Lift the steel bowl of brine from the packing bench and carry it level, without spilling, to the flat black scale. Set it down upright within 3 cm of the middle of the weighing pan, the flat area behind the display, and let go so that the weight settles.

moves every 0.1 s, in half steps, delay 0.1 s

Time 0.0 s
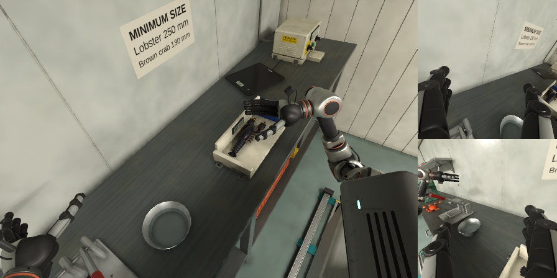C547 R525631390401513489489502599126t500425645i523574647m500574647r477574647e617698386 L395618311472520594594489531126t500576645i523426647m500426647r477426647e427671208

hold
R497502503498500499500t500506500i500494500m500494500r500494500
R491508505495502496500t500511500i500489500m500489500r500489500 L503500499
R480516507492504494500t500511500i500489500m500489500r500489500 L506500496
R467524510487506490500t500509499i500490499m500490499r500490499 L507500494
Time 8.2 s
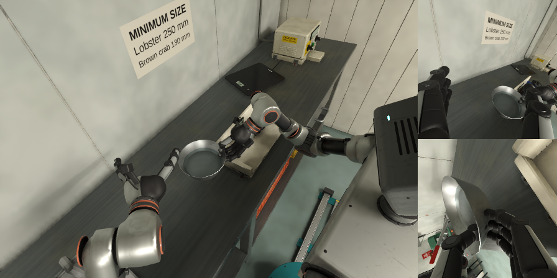C547 R501674396431569480566572520000t500491644i523504645m500508646r477504645e596695421 L451618349484521597598489519126t500576645i523426647m500426647r477426647e451673244

B509434473
B511436474
B512439475
B512443476
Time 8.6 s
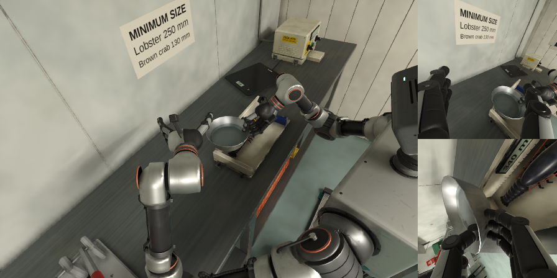C547 R527674427429569485567573514000t500491644i523504645m500508646r477504645e624696444 L474618384492521598599489511126t500576645i523426647m500426647r477426647e465673280

R501496498 B512448478
B512454481
Rt500525486m500481491 B510461484
B508469487
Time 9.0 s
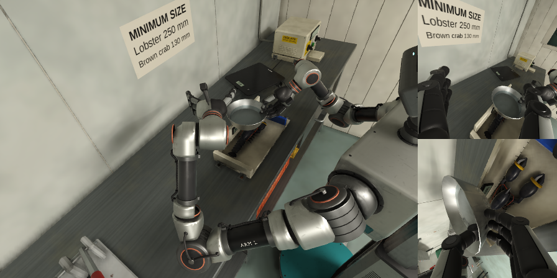C547 R549674452428569490568573509000t500491644i523504645m500508646r477504645e646696462 L493618413498521598599489504126t500576645i523426647m500426647r477426647e477673309

Rt500526484m500484493 B507477490
B505485493
B503493496
hold
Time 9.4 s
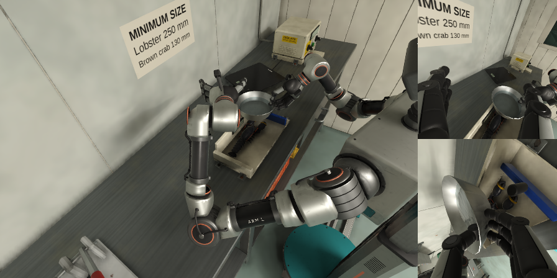C547 R559674464428569492568573507000t500491644i523504645m500509647r477504645e657696471 L502618427502521598599489501126t500576645i523426647m500426647r477426647e482673323

hold
hold
hold
hold
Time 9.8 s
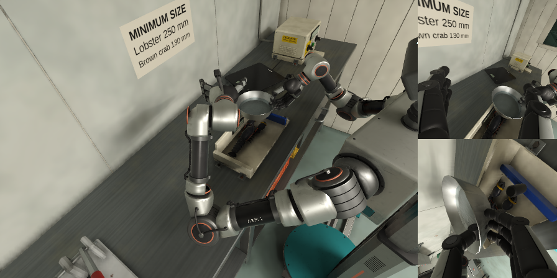C547 R559674464428569492568573507000t500491644i523504645m500509647r477504645e657696471 L502618426502520598599489500126t500576645i523426647m500426647r477426647e483673324

hold
hold
hold
hold
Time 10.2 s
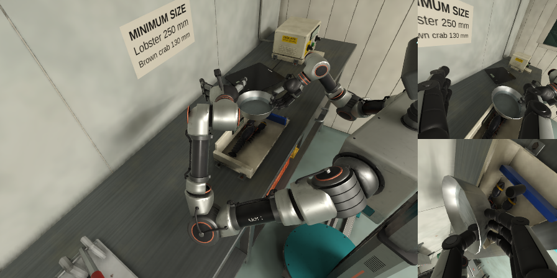C547 R560674464428569492568573507000t500491644i523504645m500509647r477504645e657696471 L502618427502521598599489500126t500576645i523426647m500426647r477426647e483673324

hold
hold
hold
hold
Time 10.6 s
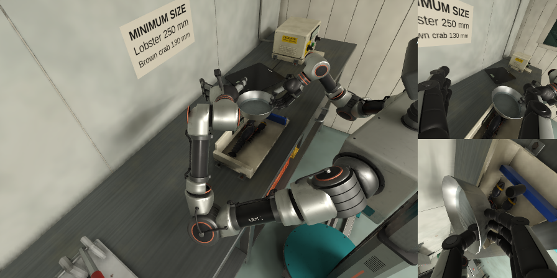C547 R560674464428569492568573507000t500491644i523504645m500509647r477504645e657696471 L502618427502521598599489500126t500576645i523426647m500426647r477426647e483673324

hold
hold
hold
hold
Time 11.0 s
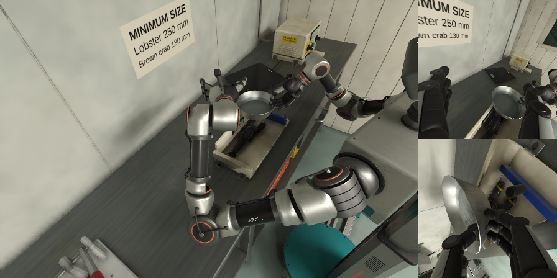C547 R560674464428569492568573507000t500491644i523504645m500509647r477504645e657696471 L502618427502521598599489500126t500576645i523426647m500426647r477426647e483673324

hold
hold
hold
R502492505
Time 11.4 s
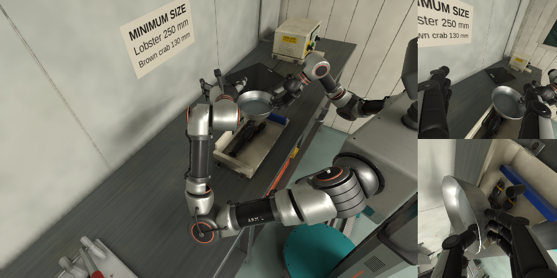C547 R560674464428569492568573507000t500491644i523504645m500509647r477504645e657696471 L502618427502521598599489500126t500576645i523426647m500426647r477426647e483673324

R502488510
R504486517501506503500
R506488526499512502500
R510488548498518504500
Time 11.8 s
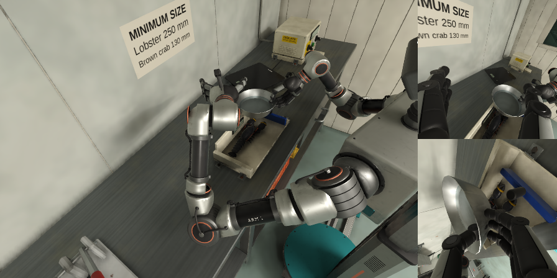C547 R560672466428569494569572506000t500491644i523504645m500509647r477504645e657694472 L502618427502521598599489500126t500576645i523426647m500426647r477426647e483673324

R514490569500520504500
R517492588501520503500
R517494598501520503500e521488513
R517498605500518504500e519490510
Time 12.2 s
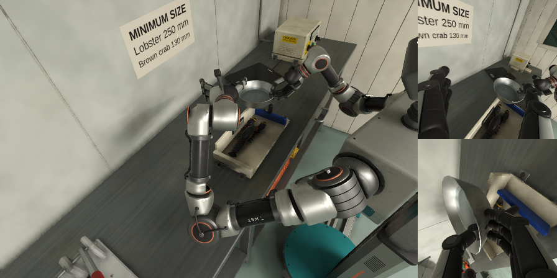C547 R563671481428569504569573496000t500491644i523504645m500509647r477504645e661692475 L502618427502520598599489500126t500576645i523426647m500426647r477426647e483673324

R518502605500518504500e521488511
R519502604501516503500e519486512
R520504602501516503500e515484511
R519508604503516503500e513486510
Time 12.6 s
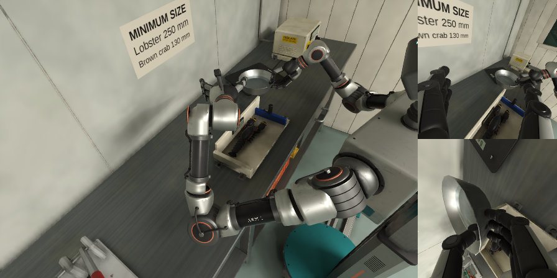C547 R567672504429569513568573487000t500491644i523504645m500509647r477504645e666689478 L502618427502521598599489500126t500576645i523426647m500426647r477426647e483673324

R519510604503514503500e511486511
R519512604503514503500e506484511
R517516603503516503500e500484511
R516520600501516503500e498486510
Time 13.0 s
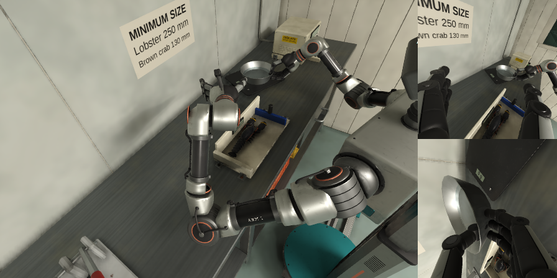C547 R571674528430569521566573481000t500491644i523504645m500509647r477504645e667685480 L502618427502521598599489500126t500576645i523426647m500426647r477426647e483673324

R517526598501518503500e494486508
R518534597503518503500e492488508
R516542591503520503500e492492503
R514556580503520503500e492502499
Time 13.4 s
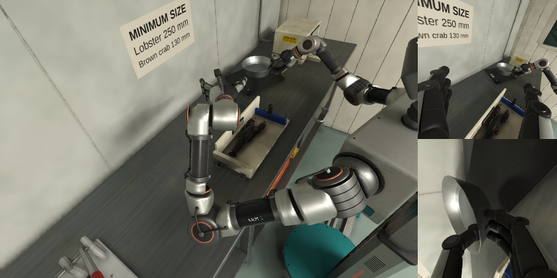C547 R575681550433569529563573473000t500491644i523504645m500509647r477504645e666681483 L502618427502521598599489500126t500576645i523426647m500426647r477426647e483673324

R509564565503520503500e492510494
R506566542503514503500e494516493
R503558523e498518490
R502546510e498518490
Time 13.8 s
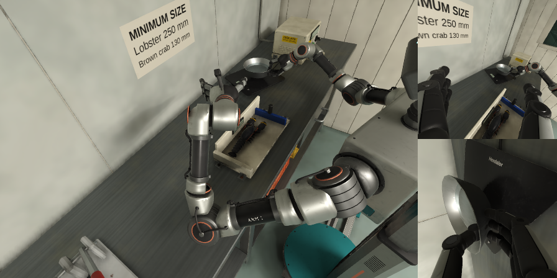C547 R577695565437568537558573465000t500491644i523504645m500509647r477504645e664682482 L502618427502521598599489500126t500576645i523426647m500426647r477426647e483673324

R501532503
R501520498
R501510498
R501504498
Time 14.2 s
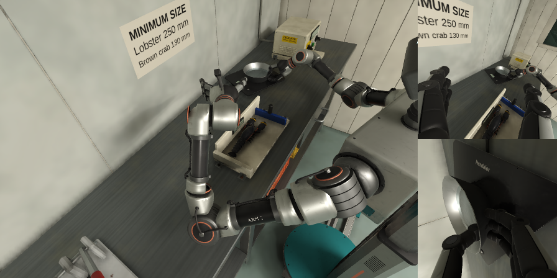C547 R577703567437568538558574465000t500491644i523504645m500509647r477504645e664684480 L502618427502521598599489500126t500576645i523426647m500426647r477426647e483673324

hold
hold
hold
hold
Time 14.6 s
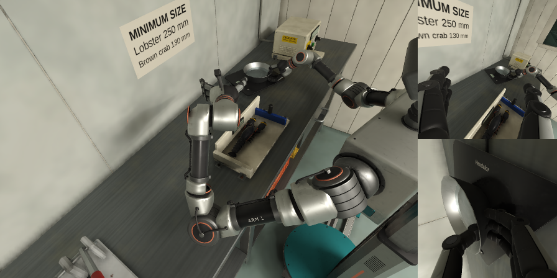C547 R578703567437567538558574465000t500491644i523504645m500509647r477504645e664685480 L502618427502520598599489500126t500576645i523426647m500426647r477426647e483673324

hold
hold
hold
hold
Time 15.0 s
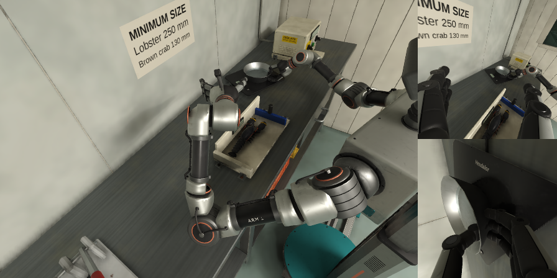C547 R578703566437567538558574465000t500491644i523504645m500509647r477504645e664685480 L502618427502520598599489500126t500576645i523426647m500426647r477426647e483673324

R498504499501500498500
R500502500t500515491i500498498m500493496r500498498
Rt500492499i500516502m500511500r500516502
R500500500t500478501i500524502m500518500r500524502
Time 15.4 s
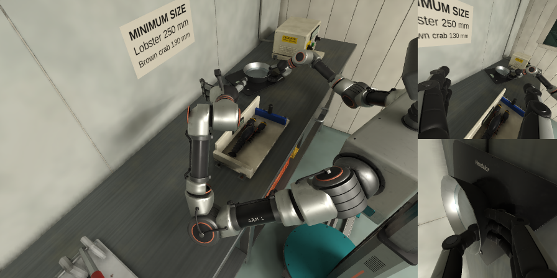C547 R578703566438568538559573465000t500491644i523504645m500509646r477504644e664684481 L502618427502520598599489500126t500576645i523426647m500426647r477426647e483673324

R503494499t500475501i500523502m500518500r500523502
R508484497t500477501i500518500m500519500r500519500
R512474492t500488500i500513500m500516500r500515500
R515458489i500507500m500507500r500509500
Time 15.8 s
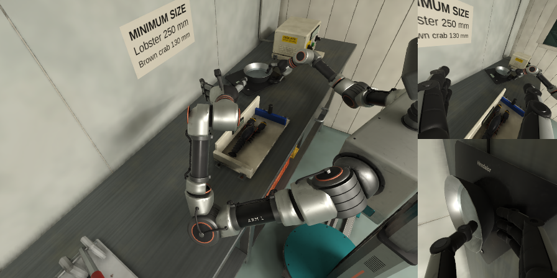C547 R578702566438568539558573465039t500470645i523527646m500527646r477527646e665684481 L502618427502520598599489500126t500576645i523426647m500426647r477426647e483673324

R523440488496500494500i500502500r500502500
R528426486493500486500m500498500
R529420484488500482500
R526424485487500479500e488442528
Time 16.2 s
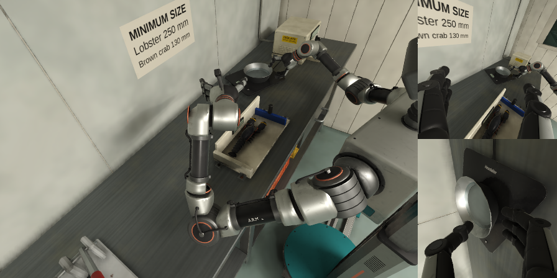C547 R583690563441572537562570464051t500465645i523533646m500534646r477534646e668680484 L502618427502520598599489500126t500576645i523426647m500426647r477426647e483673324

R523434488489500480500
R515448489491498485500
R511464494493498491500
R508478497496500494500
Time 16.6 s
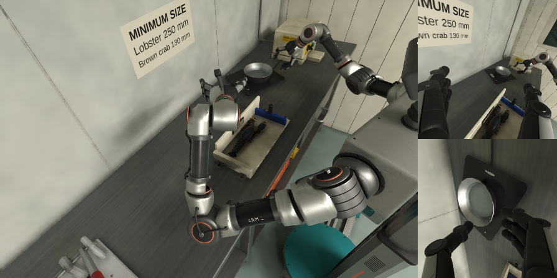C547 R588675560451581531570558459050t500465645i523533646m500533646r477534646e667669489 L502618427502520598599489500126t500576645i523426647m500426647r477426647e483673324

R503490499497500497500
hold
hold
hold
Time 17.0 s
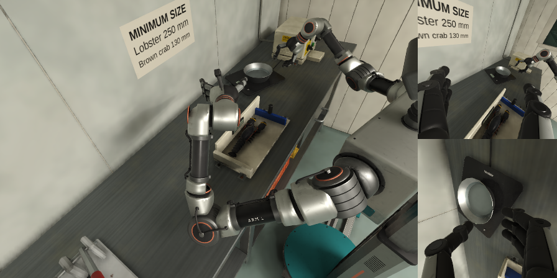C547 R589672560453583529572555457050t500465645i523533646m500533646r477534646e666665490 L502618427502520598599489500126t500576645i523426647m500426647r477426647e483673324

hold
hold
hold
hold
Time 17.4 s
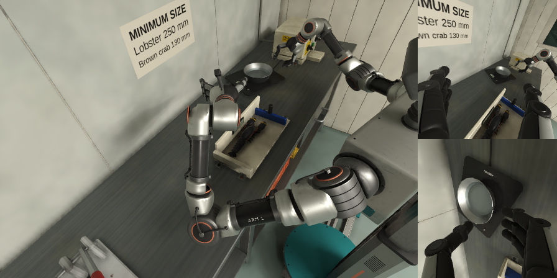C547 R589673560453583529572555457050t500465645i523533646m500533646r477534646e666665490 L502618427502520598599489500126t500576645i523426647m500426647r477426647e483673324

hold
hold
hold
hold
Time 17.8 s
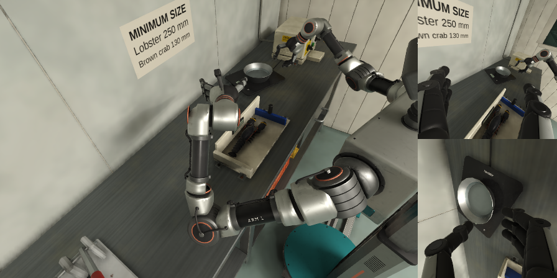C547 R589673560453583529572555457050t500465645i523533646m500533646r477534646e666665490 L502618427502520598599489500126t500576645i523426647m500426647r477426647e483673324

hold
hold
hold
hold
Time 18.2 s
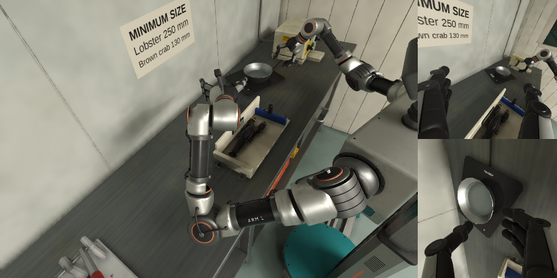C547 R589673560453583529572555457050t500465645i523533646m500533646r477534646e666665490 L502618427502520598599489500126t500576645i523426647m500426647r477426647e483673324

hold
hold
hold
hold
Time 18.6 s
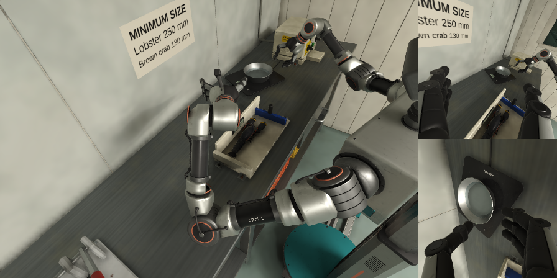C547 R589673560453583529572555457050t500465645i523533646m500533646r477534646e666665490 L502618427502520598599489500126t500576645i523426647m500426647r477426647e483673324

done
